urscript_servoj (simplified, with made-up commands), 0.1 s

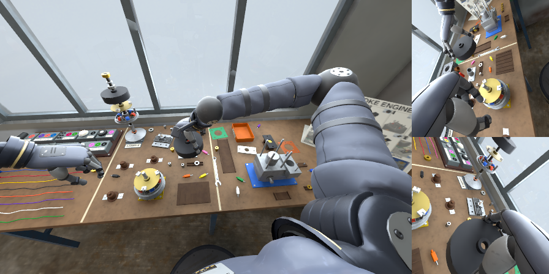R joints 105 48 -106 124 62 -60 65, 494 -115 986, 0 0 -100, 93 36 0, 96, tips 15 -19 121, 21 110 122, 4 108 125, -13 105 121, -28 102 104. L joints 105 65 -101 114 120 -61 -40, 440 191 1023, 0 0 -100, -12 99 0, 14, tips 15 -26 125, 15 -68 126, 6 -44 74, -10 -40 66, -22 -39 59. Torso joints 675. Base. Head -24 45. Camera 125 -33 1389, 65 -29 -71, -41 -91 0
right: servoj([1.8308, 0.8357, -1.8525, 2.1617, 1.0839, -1.0514, 1.1268])
right: rq_move(0)
right: set_thumb([0.015, -0.019, 0.121])
right: set_index([0.021, 0.110, 0.122])
right: set_middle([0.004, 0.108, 0.125])
right: set_ring([-0.013, 0.105, 0.121])
right: set_little([-0.028, 0.102, 0.104])
left: servoj([1.8407, 1.1337, -1.7565, 1.9958, 2.0917, -1.0586, -0.6965])
left: rq_move(217)
left: set_thumb([0.015, -0.026, 0.125])
left: set_index([0.015, -0.068, 0.126])
left: set_middle([0.006, -0.044, 0.074])
left: set_ring([-0.010, -0.040, 0.066])
left: set_little([-0.022, -0.039, 0.059])
set_torso([0.675])
set_base([0.000, 0.000, 0.0000])
set_head([-0.4197, 0.7846])

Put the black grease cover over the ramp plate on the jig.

right: servoj([1.8497, 0.6881, -1.8215, 2.1298, 1.1159, -1.0624, 1.1718])
right: set_thumb([0.013, -0.001, 0.125])
right: set_index([0.018, 0.097, 0.126])
right: set_middle([0.006, 0.102, 0.126])
right: set_ring([-0.010, 0.099, 0.123])
left: servoj([1.8430, 1.1343, -1.7546, 1.9954, 2.0943, -1.0608, -0.6962])
left: rq_move(218)
left: set_index([0.015, -0.067, 0.125])
left: set_middle([0.007, -0.043, 0.074])
left: set_ring([-0.010, -0.040, 0.065])
left: set_little([-0.021, -0.039, 0.059])
set_torso([0.674])
set_base([0.000, 0.000, 0.0005])
